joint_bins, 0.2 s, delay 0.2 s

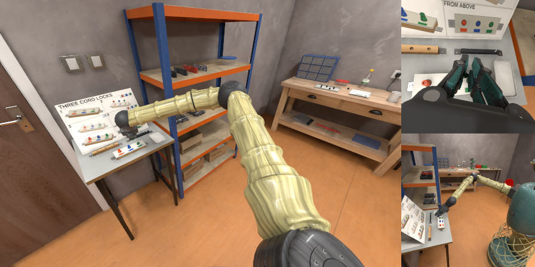R joints 105 36 65 94 -120 -62 82, 951 -179 90, 64 -13 -76, -20 -98 -1, 11. Torso joints 539. Camera 120 -55 605, 65 -50 -57, -61 -79 0

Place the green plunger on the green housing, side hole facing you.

128 128 127 128 127 126 131 4 128
